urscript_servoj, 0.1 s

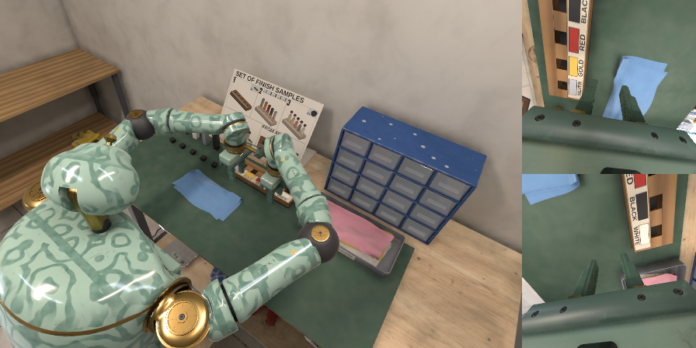R joints 109 27 -90 85 -123 116 111, 554 -132 115, 3 -1 -100, 100 -2 3, 38. L joints 109 11 -90 74 -122 114 115, 553 29 115, 4 0 -100, -100 2 -4, 37. Torso joints 272. Base. Camera -13 -451 884, 58 39 -72, 60 -80 5
servoj([1.9014, 0.4761, -1.5647, 1.4805, -2.1452, 2.0214, 1.9296]) # right
rq_move(168) # right
servoj([1.9023, 0.1931, -1.5646, 1.2984, -2.1259, 1.9916, 1.9988]) # left
rq_move(169) # left
set_torso([0.272])
set_base([0.000, 0.000, 0.0000])

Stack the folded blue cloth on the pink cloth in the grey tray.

servoj([1.9011, 0.4782, -1.5644, 1.4817, -2.1450, 2.0208, 1.9291]) # right
servoj([1.9026, 0.1910, -1.5649, 1.2969, -2.1260, 1.9921, 1.9990]) # left
set_base([0.000, 0.050, -0.0014])
